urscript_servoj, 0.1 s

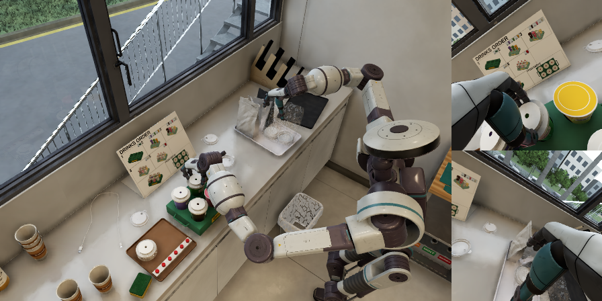R joints 148 82 -115 125 -116 91 -101, 583 -470 338, 0 -1 -100, 77 -64 0, 116, tips 21 -10 153, 30 126 155, 6 126 155. L joints 86 17 -58 78 43 -74 30, 887 -40 162, -1 -1 -100, -94 34 0, 62, tips 21 -16 153, 31 -99 155, 5 -98 154. Torso joints 502. Base. Camera 431 1090 1579, 18 -68 -71, -96 -27 1
servoj([2.5818, 1.4373, -2.0104, 2.1873, -2.0170, 1.5969, -1.7624]) # right
rq_move(6) # right
set_thumb([0.021, -0.010, 0.153]) # right
set_index([0.030, 0.126, 0.155]) # right
set_middle([0.006, 0.126, 0.155]) # right
servoj([1.4944, 0.3014, -1.0113, 1.3529, 0.7560, -1.2926, 0.5175]) # left
rq_move(122) # left
set_thumb([0.021, -0.016, 0.153]) # left
set_index([0.031, -0.099, 0.155]) # left
set_middle([0.005, -0.098, 0.154]) # left
set_torso([0.502])
set_base([0.000, 0.000, 0.0000])

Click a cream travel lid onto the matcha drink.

servoj([2.5834, 1.4380, -2.0092, 2.1889, -2.0160, 1.5990, -1.7623]) # right
set_middle([0.005, 0.127, 0.154]) # right
servoj([1.5010, 0.3020, -1.0079, 1.3551, 0.7618, -1.3047, 0.5152]) # left
rq_move(120) # left
set_thumb([0.020, -0.016, 0.153]) # left
set_index([0.030, -0.099, 0.155]) # left
set_base([0.000, 0.000, 0.0003])
